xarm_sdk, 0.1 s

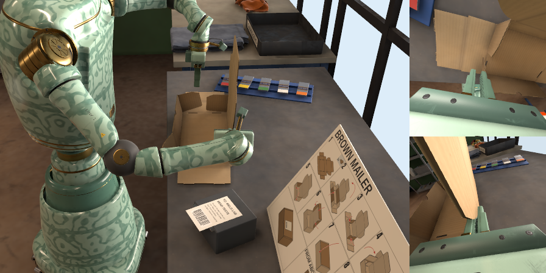R 557 -106 76, -5 93 -37, 100 5 -2, 3. L 425 169 104, -5 -11 -99, 7 -99 11, 12. Base. Camera 555 -1218 794, -6 83 -55, 100 7 0
right.set_servo_cartesian([556.8, -105.7, 75.6, -177.3, -68.5, 90.3])
right.set_gripper_position(21)
left.set_servo_cartesian([425.1, 168.6, 104.2, 173.7, 3.1, 3.6])
left.set_gripper_position(90)
base.move(0.0, 0.0, 0.0)

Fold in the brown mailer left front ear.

right.set_servo_cartesian([557.9, -108.5, 75.7, -177.4, -70.3, 90.3])
right.set_gripper_position(3)
left.set_servo_cartesian([425.9, 231.4, 90.5, 166.9, 0.9, 3.8])
left.set_gripper_position(60)
base.move(-0.1, 0.0, 0.0)
